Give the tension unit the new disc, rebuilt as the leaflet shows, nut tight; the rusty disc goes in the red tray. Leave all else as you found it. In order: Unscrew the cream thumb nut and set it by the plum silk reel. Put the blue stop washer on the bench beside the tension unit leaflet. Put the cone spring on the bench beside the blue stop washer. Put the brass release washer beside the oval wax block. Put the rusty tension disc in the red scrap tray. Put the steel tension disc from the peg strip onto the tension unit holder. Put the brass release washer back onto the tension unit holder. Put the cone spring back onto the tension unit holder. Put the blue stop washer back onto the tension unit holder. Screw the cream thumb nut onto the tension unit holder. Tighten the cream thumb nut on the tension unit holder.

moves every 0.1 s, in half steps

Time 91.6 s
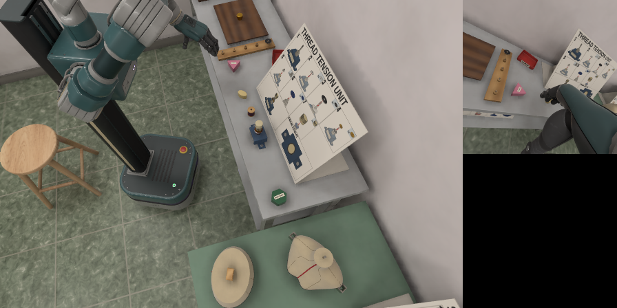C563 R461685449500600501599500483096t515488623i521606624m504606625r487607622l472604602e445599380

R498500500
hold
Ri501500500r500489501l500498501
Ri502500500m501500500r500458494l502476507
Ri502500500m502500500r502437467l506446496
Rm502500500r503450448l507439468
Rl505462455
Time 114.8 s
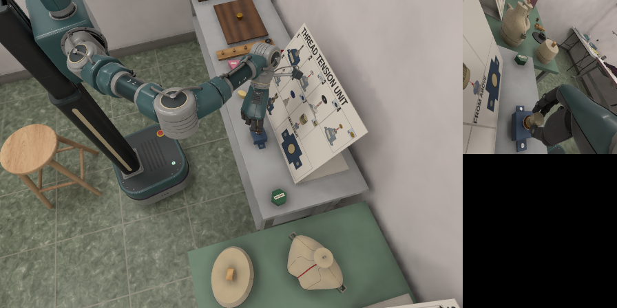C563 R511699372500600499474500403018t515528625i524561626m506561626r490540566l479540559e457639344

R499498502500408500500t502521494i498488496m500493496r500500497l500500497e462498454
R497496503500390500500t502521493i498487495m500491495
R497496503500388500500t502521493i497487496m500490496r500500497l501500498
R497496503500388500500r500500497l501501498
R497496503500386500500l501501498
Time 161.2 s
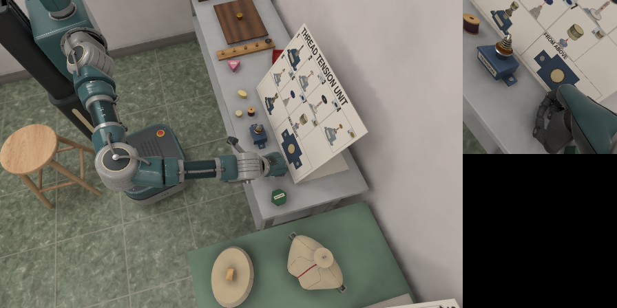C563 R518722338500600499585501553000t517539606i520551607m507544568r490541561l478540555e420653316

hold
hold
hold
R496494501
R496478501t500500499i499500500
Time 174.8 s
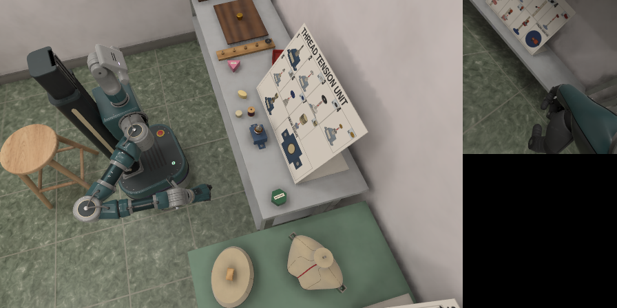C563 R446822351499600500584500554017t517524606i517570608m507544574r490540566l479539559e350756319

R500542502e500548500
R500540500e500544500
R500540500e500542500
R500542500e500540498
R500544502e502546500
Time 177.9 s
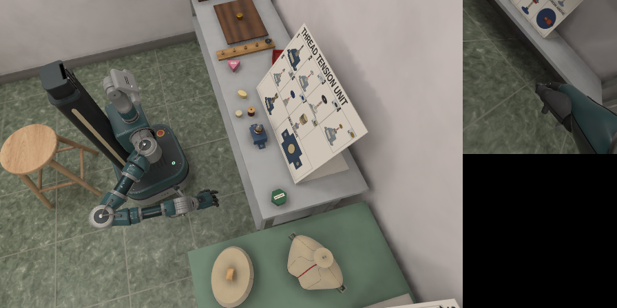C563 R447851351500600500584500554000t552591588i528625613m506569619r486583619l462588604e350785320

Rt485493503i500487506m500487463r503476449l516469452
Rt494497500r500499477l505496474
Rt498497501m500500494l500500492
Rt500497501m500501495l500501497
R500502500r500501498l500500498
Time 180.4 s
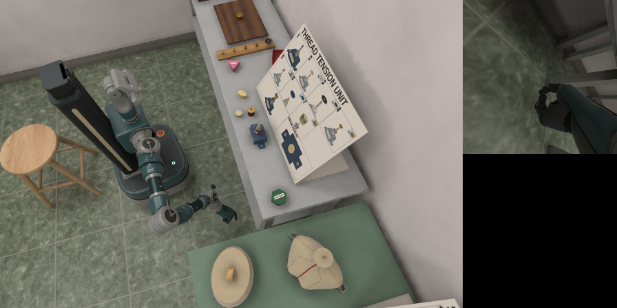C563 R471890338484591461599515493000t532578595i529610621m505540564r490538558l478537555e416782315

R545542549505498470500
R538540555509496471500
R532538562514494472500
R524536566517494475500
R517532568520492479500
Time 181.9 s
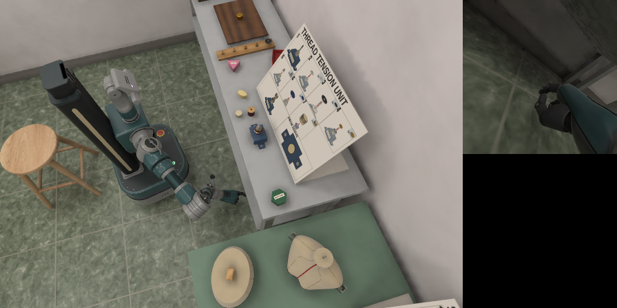C563 R484909373525597492597475503000t532578595i529610621m505540564r490538558l478537555e444799333

hold
hold
R500498498
R499496496
hold
R500498500
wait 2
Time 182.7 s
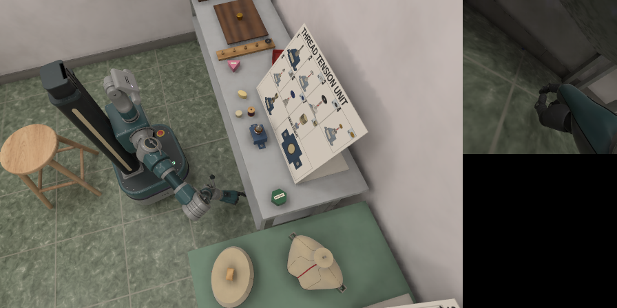C563 R484909372525597492597476503000t532578595i529610621m505540564r490538558l478537555e444798332

Re493506496
Re483510488
Re477510483
Re476516485
Re476514485
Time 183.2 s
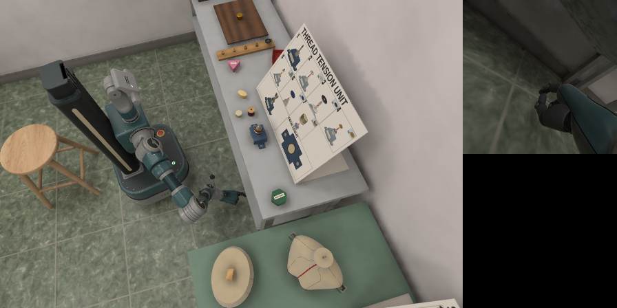C563 R484909372525597492597476503000t532578595i529610621m505540564r490538558l478537555e440800329

Re478512487
Re479512489
Re479512489
Re479514491
Re479514491
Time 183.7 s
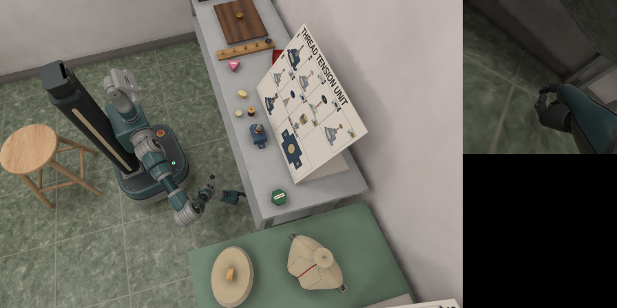C563 R484909372525597492597476503000t532578595i529610621m505540564r490538558l478537555e434803326

Re479512491
Re479512491
Re480514493
Re478516493
Re477512491
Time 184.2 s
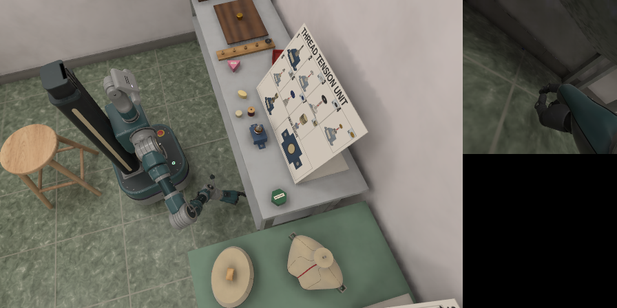C563 R484909372524597492597476503000t532578595i529610621m505540564r490538558l478537555e428807324

Re475514492
Re473518492
Re469520493
Re468522494
Re463524493
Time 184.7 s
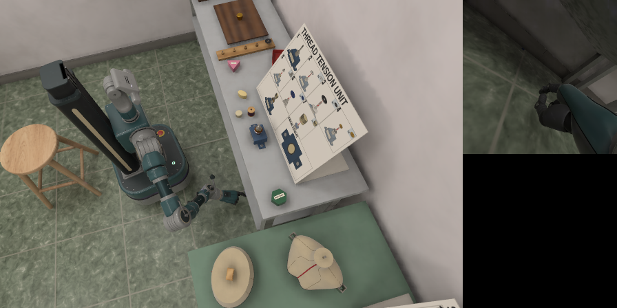C563 R484909372524597492597476503000t532578595i529610621m505540564r490538558l478537555e421811322

Re459526494
R500498500e456528496
Re450532498
Re447538501
Re441542504
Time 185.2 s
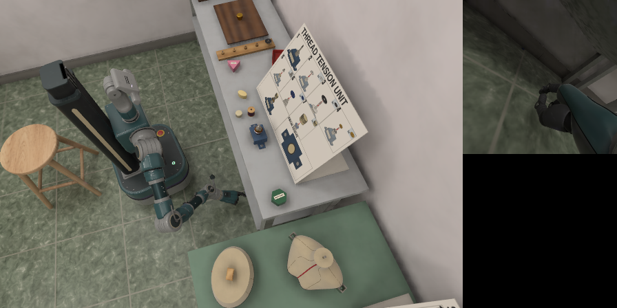C563 R484909372524597492597476503000t532578595i529610621m505540564r490538558l478537555e409818321

R500498500501500498500e436546509
Re435546514
R501498498e446540515
hold
hold
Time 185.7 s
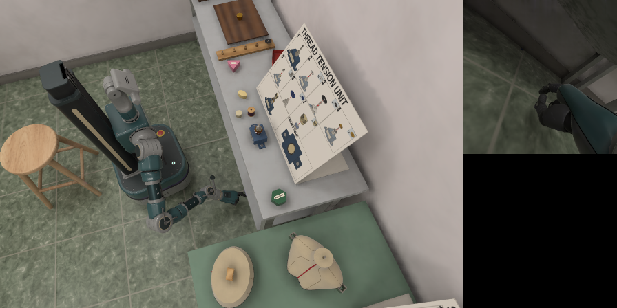C563 R484909372525597492597476503000t532578595i529610621m505540564r490538558l478537555e396828324

hold
R499502502
R498512500e499516502
R500526500e499530502
R500536500e500538500
R500534500e502538500
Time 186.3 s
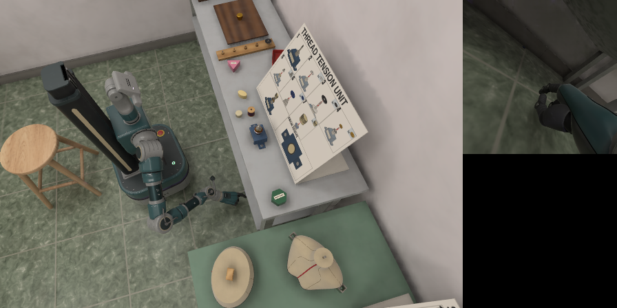C563 R484913372525597492597476503000t532578595i529610621m505540564r490538558l478537555e396833324

R500524500e502526500
hold
hold
hold
hold
hold
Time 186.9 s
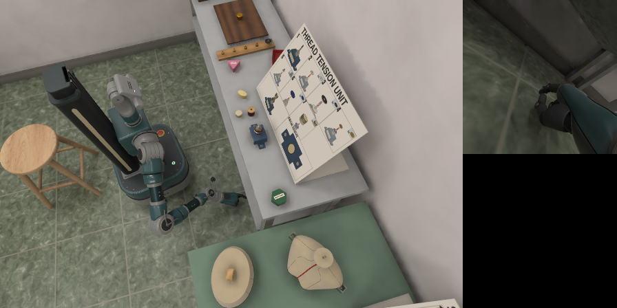C563 R484917372525597492597476503000t532578595i529610621m505540564r490538558l478537555e396836324

R500498500e491508504
Re472524513
Re456536523
Re451540528
Re454540532
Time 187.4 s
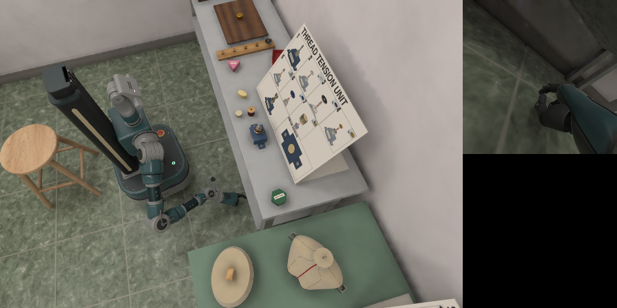C563 R484917372524597493597476503000t532578595i529610621m505540564r490538558l478537555e388842328

Re465532527
R502498500
hold
hold
hold
B504499502
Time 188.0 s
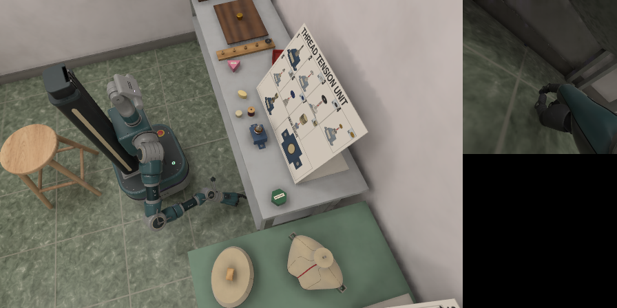C563 R484917372524597493597476503000t532578595i529610621m505540564r490538558l478537555e384846331

B516496509
B532492518
R500502500498500500500 B545490526
B550489528
B546490525
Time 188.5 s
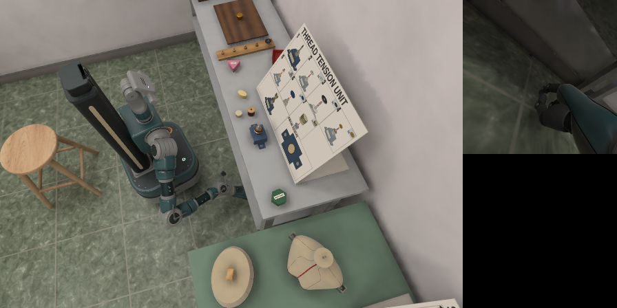C563 R501917382525597493597476509000t532578595i529610621m505540564r490538558l478537555e407846337

B533492518
B516496509
hold
hold
hold
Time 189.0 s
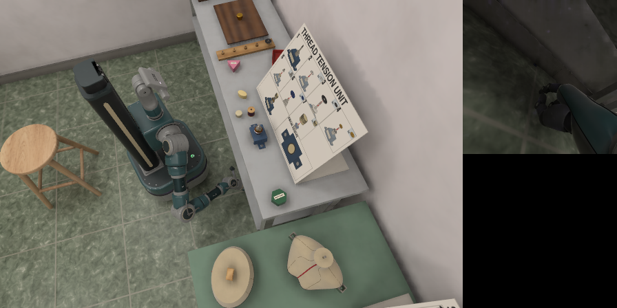C563 R514917392525597494596476513000t532578595i529610621m505540564r490538558l478537555e419846340

hold
hold
R514500507502500500500
R528502514504502499500
R538502520506502499500
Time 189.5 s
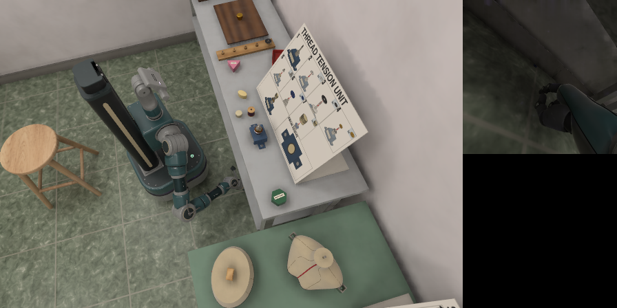C563 R517917393525597496596475512000t532578595i529610621m505540564r490538558l478537555e421847342

R541504523508502498500
R545504522508504498500
R544502520508504498500
R538502520505502497500
R529502516503502497500
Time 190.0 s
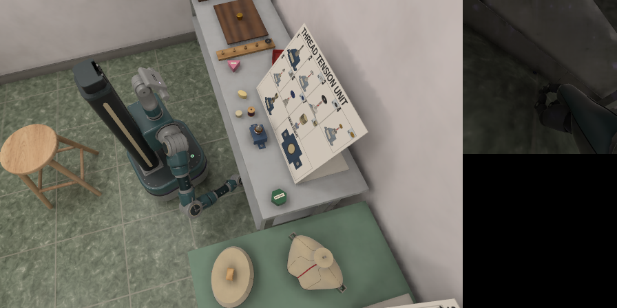C563 R527918398526596501596474508000t532578595i529610621m505540564r490538558l478537555e428852348

R516500508
R505498503502500500500
hold
R500498500
R504498501
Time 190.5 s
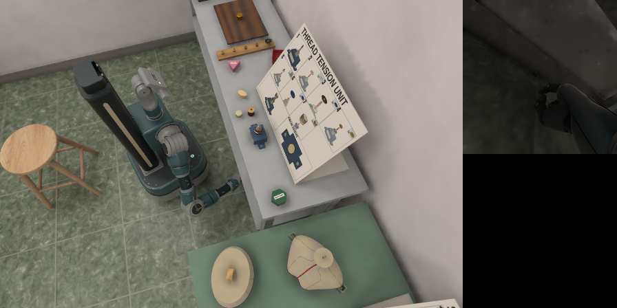C563 R530918400527596502596473507000t532578595i529610621m505540564r490538558l478537555e429853349

R516500506
R530502511
R541502515e539504515
R545502516e544502518
R545502516
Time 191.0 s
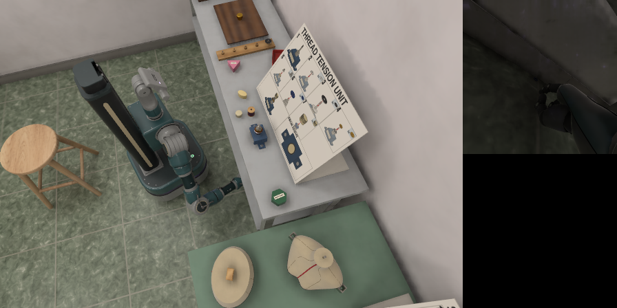C563 R538919402527596502596473507000t532578595i529610621m505540564r490538558l478537555e437854352

R545502516
R541500515
R534500512
R520500507
hold
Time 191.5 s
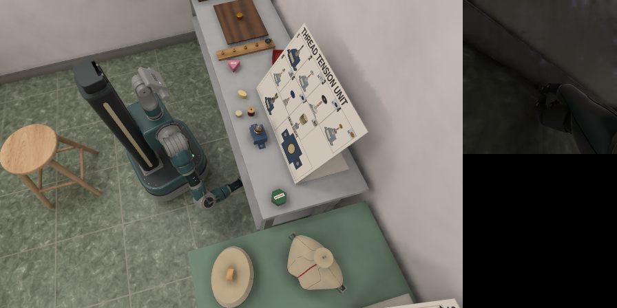C563 R547920405527596502596473507000t532578595i529610621m505540564r490538558l478537555e445856358

hold
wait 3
R498498499
hold
hold
hold
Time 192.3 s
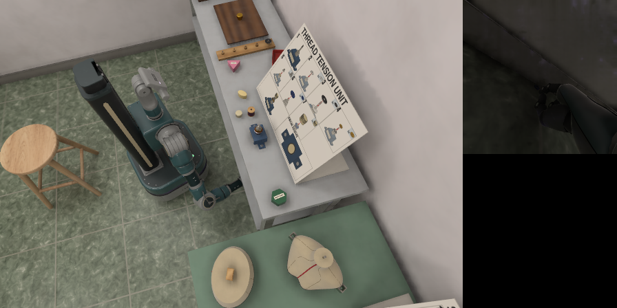C563 R547920405527596502596473507000t532578595i529610621m505540564r490538558l478537555e444856358

R511500503
R522500507
R527500510
R527502510
R527504510
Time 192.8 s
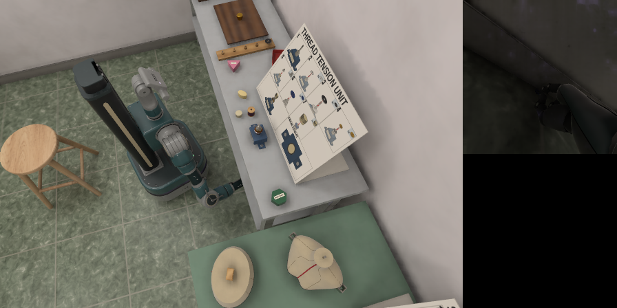C563 R553921407527596502596473507000t532578595i529610621m505540564r490538558l478537555e448856361

R523504509
R516506504
R509510502
R502512501
R500508502
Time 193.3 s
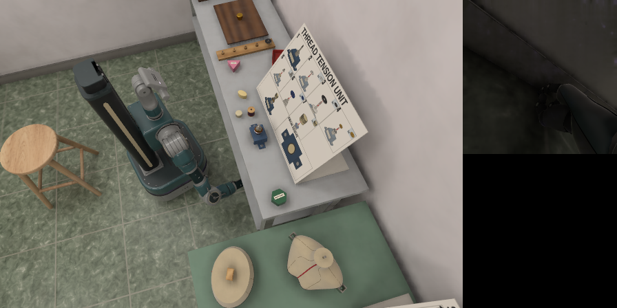C563 R556923408527596502596473507000t532578595i529610621m505540564r490538558l478537555e451857365

R500504500i500499501
hold
hold
hold
R493500498
R484502496
